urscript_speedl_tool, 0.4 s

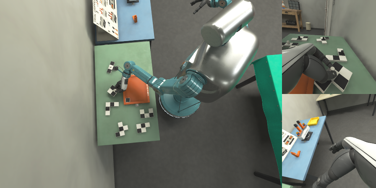R 368 1153 902, -77 59 -22, 1 35 94, 96, tips 15 -12 123, 21 106 124, 4 106 125. L -206 1339 334, -69 69 -23, -32 0 95, 3, tips 15 -32 124, 16 -56 125, 7 -44 66. Base. Camera 1399, -1 98 22, 100 1 0

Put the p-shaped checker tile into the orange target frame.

speedl(in_tool([0.000, 0.000, 0.000, 0.00, 0.00, 0.00]), a=5) # right
rq_move(0) # right
set_thumb([0.000, 0.000, 0.000]) # right
set_index([0.000, 0.000, 0.000]) # right
set_middle([0.000, 0.000, 0.000]) # right
speedl(in_tool([0.010, -0.001, -0.037, -0.44, 0.03, 0.41]), a=5) # left
rq_move(255) # left
set_thumb([0.000, 0.003, 0.000]) # left
set_index([0.000, 0.000, 0.000]) # left
set_middle([0.000, 0.000, -0.004]) # left
set_base([0.000, 0.000, 0.000])
